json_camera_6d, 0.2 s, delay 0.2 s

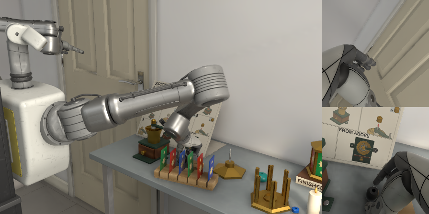R 100 209 1498, -18 81 55, 83 -18 53, 24, tips 14 23 134, 17 79 135, 7 47 80, -11 43 71. L -426 -287 1784, 64 9 76, 73 23 -64, 104, tips 9 10 133, 25 -112 135, 7 -113 135, -11 -113 131. Base. Camera 690, 0 -95 -31
{"right": {"position": [0.100, 0.209, 1.498], "rotation": [-0.528, -0.553, 0.645, 0.830, -0.175, 0.530], "gripper": 0.024, "thumb": [0.014, 0.023, 0.134], "index": [0.017, 0.079, 0.135], "middle": [0.007, 0.047, 0.080], "ring": [-0.011, 0.043, 0.071]}, "left": {"position": [-0.426, -0.287, 1.784], "rotation": [0.232, -0.970, -0.079, 0.733, 0.227, -0.642], "gripper": 0.104, "thumb": [0.009, 0.010, 0.133], "index": [0.025, -0.112, 0.135], "middle": [0.007, -0.113, 0.135], "ring": [-0.011, -0.113, 0.131]}, "base": [0.000, 0.000, 0.000]}

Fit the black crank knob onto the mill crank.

{"right": {"position": [0.099, 0.209, 1.498], "rotation": [-0.528, -0.553, 0.644, 0.830, -0.177, 0.529], "gripper": 0.019, "thumb": [0.015, 0.027, 0.134], "index": [0.017, 0.075, 0.135], "middle": [0.007, 0.047, 0.080], "ring": [-0.011, 0.043, 0.070]}, "left": {"position": [-0.426, -0.287, 1.784], "rotation": [0.231, -0.970, -0.080, 0.733, 0.227, -0.642], "gripper": 0.104, "thumb": [0.009, 0.010, 0.133], "index": [0.025, -0.112, 0.135], "middle": [0.007, -0.113, 0.135], "ring": [-0.011, -0.113, 0.131]}, "base": [0.000, 0.000, 0.000]}
